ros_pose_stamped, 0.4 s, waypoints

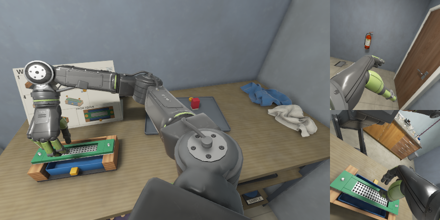R 458 -210 138, 4 -3 -100, -50 87 -5, 22, tips 15 29 125, 24 65 126, 6 65 126, -10 41 66, -21 39 59. L 462 259 493, 78 -35 -52, -51 -84 -20, 96, tips 15 12 123, 21 -106 124, 4 -106 125, -13 -107 122, -28 -104 102. Base. Head -67 40. Camera 56 -78 520, 30 -71 -64, -92 -40 0
right_pose: {position: {x: 0.4583, y: -0.2098, z: 0.1379}, orientation: {x: -0.259, y: 0.966, z: -0.021, w: 0.015}}
right_gripper: {position: 0.0216}
right_thumb: {thumb_x: 0.0147, thumb_y: 0.0285, thumb_z: 0.1248}
right_index: {index_x: 0.0236, index_y: 0.0653, index_z: 0.1259}
right_middle: {middle_x: 0.0065, middle_y: 0.0650, middle_z: 0.1255}
right_ring: {ring_x: -0.0099, ring_y: 0.0406, ring_z: 0.0659}
right_little: {little_x: -0.0210, little_y: 0.0393, little_z: 0.0594}
left_pose: {position: {x: 0.4620, y: 0.2588, z: 0.4930}, orientation: {x: 0.827, y: -0.278, z: 0.486, w: 0.046}}
left_gripper: {position: 0.0960}
left_thumb: {thumb_x: 0.0151, thumb_y: 0.0120, thumb_z: 0.1231}
left_index: {index_x: 0.0211, index_y: -0.1057, index_z: 0.1242}
left_middle: {middle_x: 0.0040, middle_y: -0.1062, middle_z: 0.1253}
left_ring: {ring_x: -0.0126, ring_y: -0.1069, ring_z: 0.1215}
left_little: {little_x: -0.0282, little_y: -0.1044, little_z: 0.1022}
base: {forward: 0.0000, left: 0.0000, turn_left: 0.000}
head: {pan: -1.164, tilt: 0.694}

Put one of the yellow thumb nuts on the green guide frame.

right_pose: {position: {x: 0.4583, y: -0.2105, z: 0.1423}, orientation: {x: -0.258, y: 0.966, z: -0.021, w: 0.014}}
right_gripper: {position: 0.0215}
right_thumb: {thumb_x: 0.0146, thumb_y: 0.0287, thumb_z: 0.1248}
right_index: {index_x: 0.0235, index_y: 0.0653, index_z: 0.1259}
right_middle: {middle_x: 0.0065, middle_y: 0.0652, middle_z: 0.1255}
right_ring: {ring_x: -0.0100, ring_y: 0.0406, ring_z: 0.0661}
right_little: {little_x: -0.0207, little_y: 0.0393, little_z: 0.0593}
left_pose: {position: {x: 0.4622, y: 0.2588, z: 0.4929}, orientation: {x: 0.827, y: -0.278, z: 0.487, w: 0.046}}
base: {forward: 0.0001, left: 0.0000, turn_left: 0.000}
